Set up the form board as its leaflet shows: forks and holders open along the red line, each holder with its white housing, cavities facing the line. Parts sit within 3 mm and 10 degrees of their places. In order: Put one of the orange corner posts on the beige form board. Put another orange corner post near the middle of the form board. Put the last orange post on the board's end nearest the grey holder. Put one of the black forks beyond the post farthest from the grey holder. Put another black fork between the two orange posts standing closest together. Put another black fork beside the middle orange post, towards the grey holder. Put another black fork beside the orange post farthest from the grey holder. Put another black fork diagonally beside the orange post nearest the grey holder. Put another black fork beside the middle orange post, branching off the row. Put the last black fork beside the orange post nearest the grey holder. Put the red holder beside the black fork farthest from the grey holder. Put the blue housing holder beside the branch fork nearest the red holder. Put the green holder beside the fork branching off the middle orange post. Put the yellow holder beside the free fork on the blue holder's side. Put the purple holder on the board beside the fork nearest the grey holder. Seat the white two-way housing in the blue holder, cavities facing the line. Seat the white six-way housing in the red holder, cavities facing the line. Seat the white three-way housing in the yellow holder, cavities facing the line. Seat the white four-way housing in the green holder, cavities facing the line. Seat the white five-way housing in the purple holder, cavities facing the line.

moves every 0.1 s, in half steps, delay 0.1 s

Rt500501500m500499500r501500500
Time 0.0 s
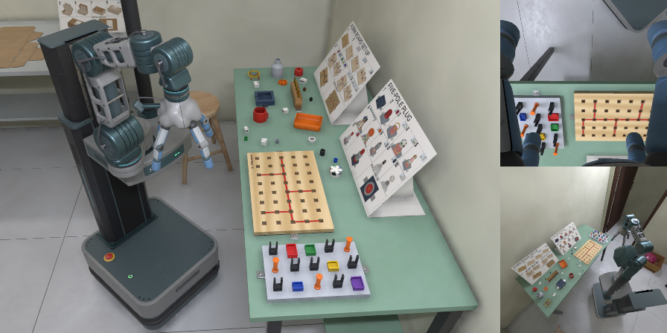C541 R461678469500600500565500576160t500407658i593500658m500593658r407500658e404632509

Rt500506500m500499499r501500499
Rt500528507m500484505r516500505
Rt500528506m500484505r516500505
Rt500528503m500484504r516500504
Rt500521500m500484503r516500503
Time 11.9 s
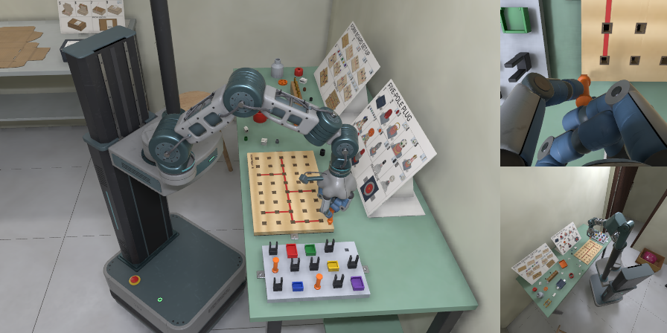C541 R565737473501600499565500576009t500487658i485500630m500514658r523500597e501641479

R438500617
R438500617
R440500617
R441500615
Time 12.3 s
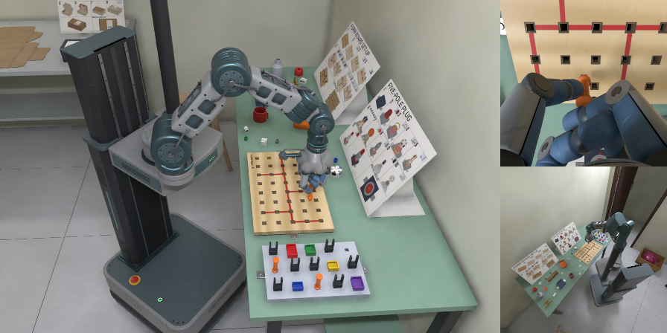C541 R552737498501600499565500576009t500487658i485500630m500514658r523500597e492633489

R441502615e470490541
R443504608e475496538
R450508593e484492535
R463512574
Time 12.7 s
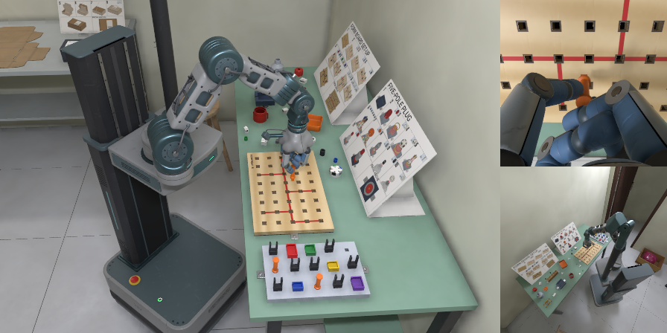C541 R540737521501600500565500576009t500487658i485500630m500514658r523500597e486630498

R474518553
R484514530
R494508513
hold
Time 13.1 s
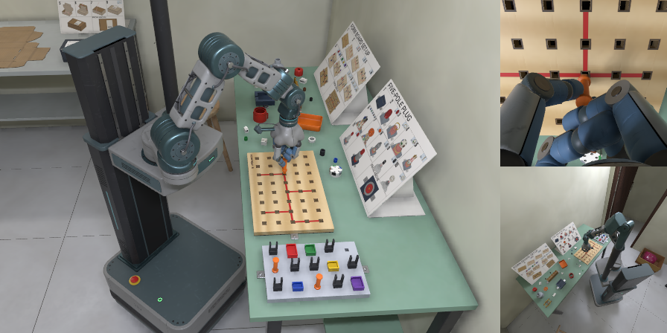C541 R535740531500600500565500576009t500487658i485500630m500514658r523500597e486629504

hold
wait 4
R498502499
R498504499
R500508500
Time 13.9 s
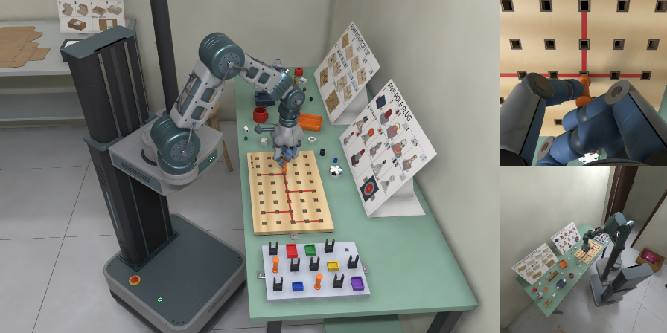C541 R535741531500600500565500576009t500487658i485500630m500514658r523500597e486630504

R500508500
R500506500
hold
hold
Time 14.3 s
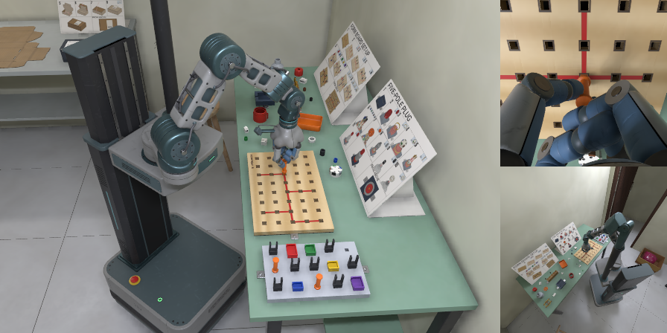C541 R535742531500600500565500576009t500487658i485500630m500514658r523500597e486630505

hold
R500504500
R500510500
R500512500
R500512500
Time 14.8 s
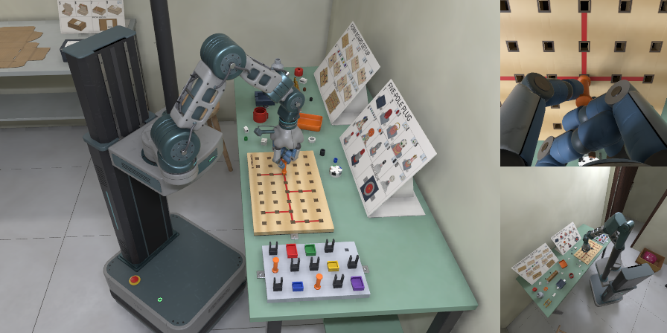C541 R535743531500600500565500576009t500487658i485500630m500514658r523500597e487631505

hold
hold
hold
Rt500491499m500506500
hold
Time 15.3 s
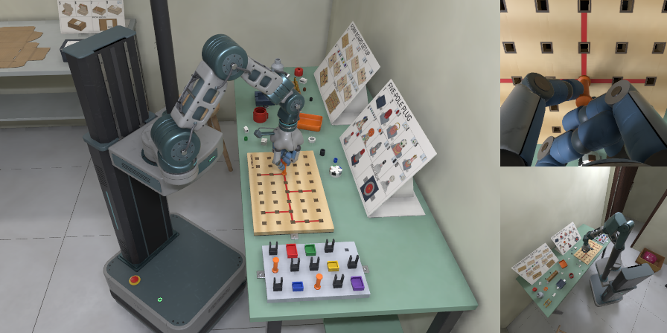C541 R535745531500600500565500576009t500487658i485500630m500514658r523500597e488631505

Rt500491498m500506500
Rt500495500m500506500
Rt500499501m500503500
hold
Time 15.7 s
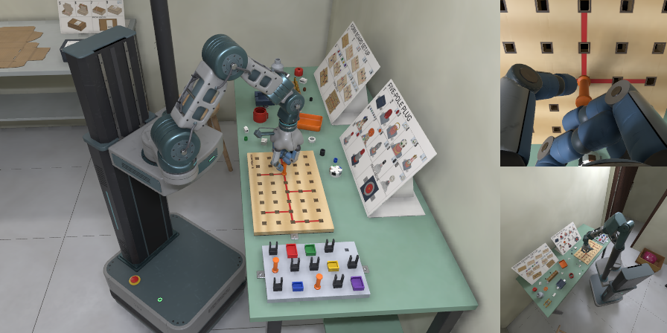C541 R535745531500600500565500576025t500477656i485500630m500520657r523500597e488631505

hold
Rt500501500
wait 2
R501474498
R499450491501504498500
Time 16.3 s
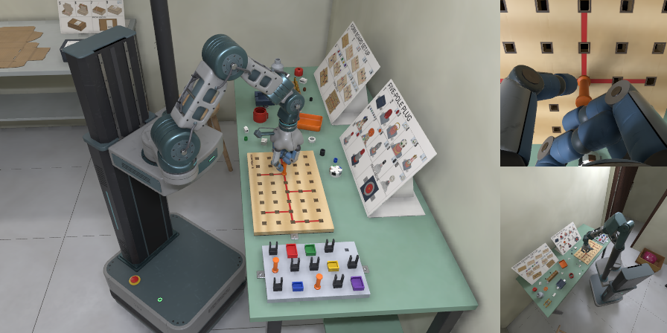C541 R535744531500600500565500576026t500477657i485500630m500522657r523500597e488631505

R496442461501516498500
R491450425500532500500
R490466396499546502500
R488480378499554502500
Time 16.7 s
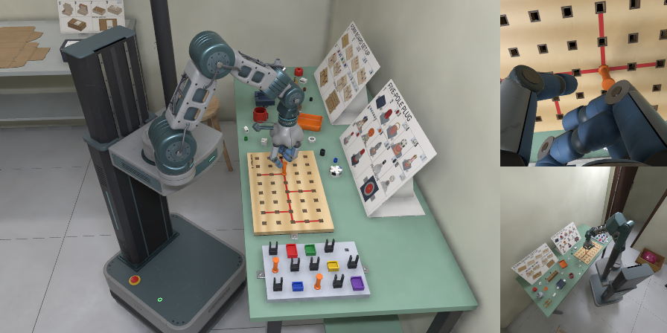C541 R534733520501600500576499564025t500478657i485500630m500522657r523500597e480626499

R486492369500558500500
R485496367500558500500
R486498369500558500500
R486500369497558501500
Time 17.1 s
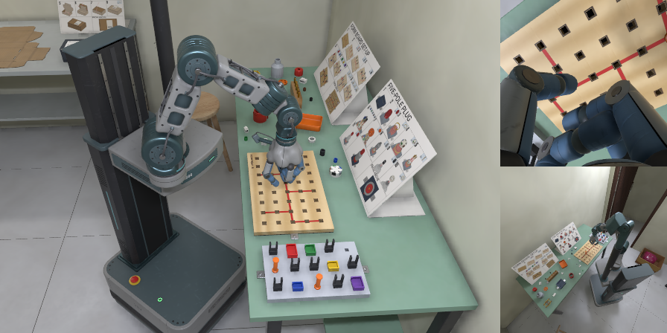C541 R531731493501600501596499527026t500478657i485500630m500522657r523500597e472624487

R486500369497558501500
R486500369500558500500e486510453
R486502369500558500500e487514451
R484504368498560499500
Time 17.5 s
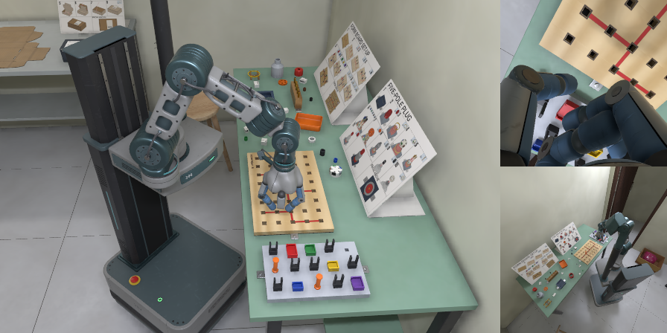C541 R528731465500600500599500484026t500478657i485500630m500522657r523500597e469625477

R488510370498558499500
R488520376498556499500
R488536395498548499500
R490548421498536499500
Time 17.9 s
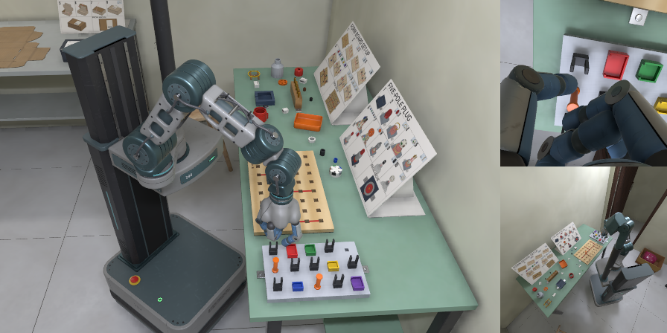C541 R525734438500600500583500445025t500478657i485500630m500522657r523500597e470629466

R495552456498520499500
R499546485
R503528499
hold
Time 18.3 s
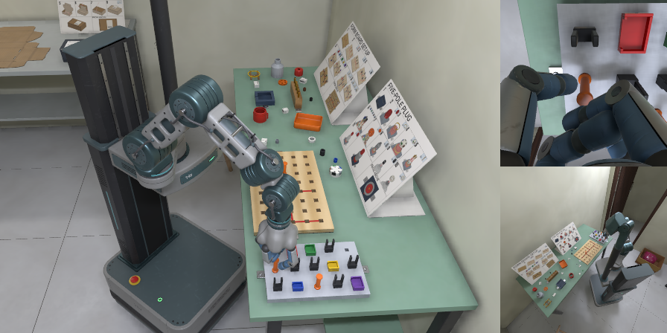C541 R523745429500600500576500434025t500478657i485500630m500522657r523500597e474635459

hold
hold
Rt500509500m500494500
hold
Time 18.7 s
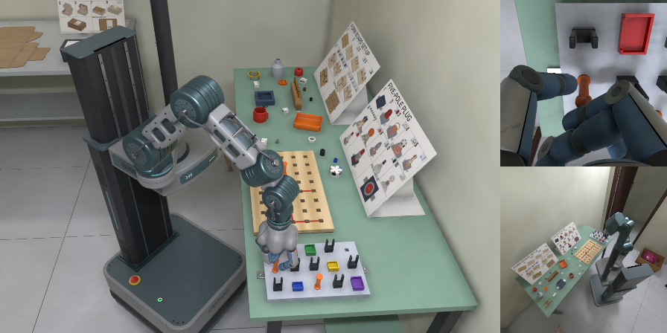C541 R524745429500600499576499435025t500478657i485500630m500522657r523500597e475635459

Rm500494500
Rm500495500
Rm500497500
Rm500497499
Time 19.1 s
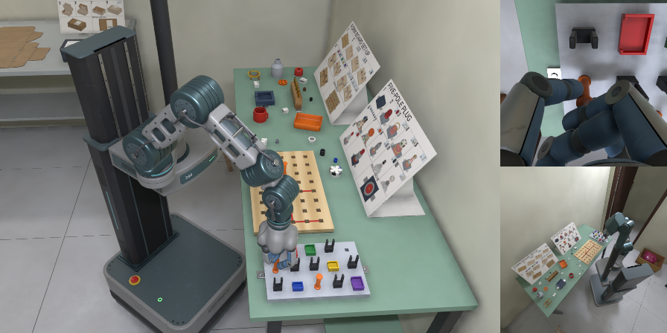C541 R524745429500600499576499435011t500486657i485500630m500515658r523500597e475635459

Rt500501500m500496499
Rm500495498
Rt500502500m500494499
Rt500503499m500494498
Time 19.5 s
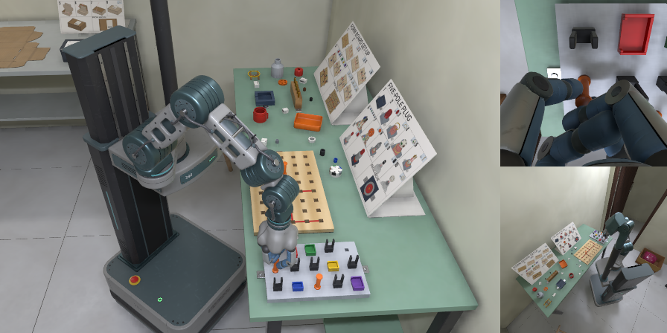C541 R524745429500600499576499435009t500485658i485500630m500514658r523500597e475635459

hold
hold
R500474500
R501446504502498501500
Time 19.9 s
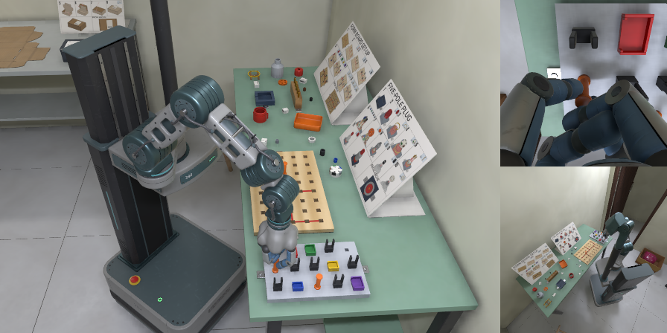C541 R524745430500600499576499435009t500486658i485500630m500513658r523500597e475635459

R503426522500486500500
R508422547500470500500
R514434580500452500500
R517452609499438502500
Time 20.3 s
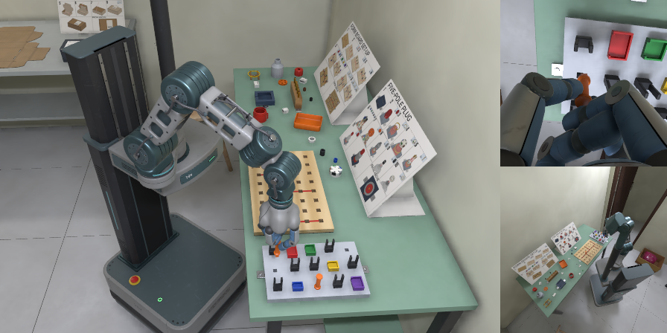C541 R525729436501600499585499447009t500486658i485500630m500513658r523500597e469629464

R520474625499430502500
R521488629501430503500e496492543
R521496627502430501500
R519500626502430501500
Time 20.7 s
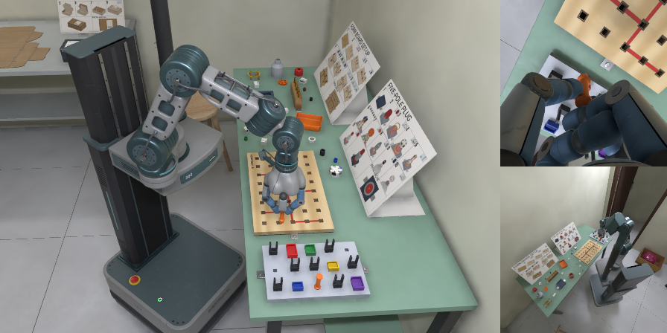C541 R529724463500600499600500495009t500486658i485500630m500513658r523500597e467625475

R521504629502430501500
R523506630502430501500
R520516625502432501500
R518530618500434500500
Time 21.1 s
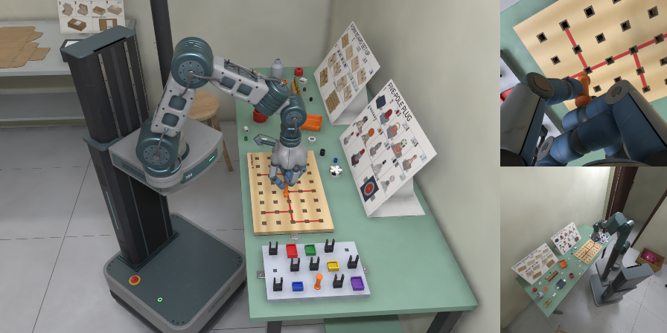C541 R534725490501600500589500545009t500486658i485500630m500513658r523500597e470624484

R515548595500444500500
R512560567500458500500
R505558535502476501500
R502548513
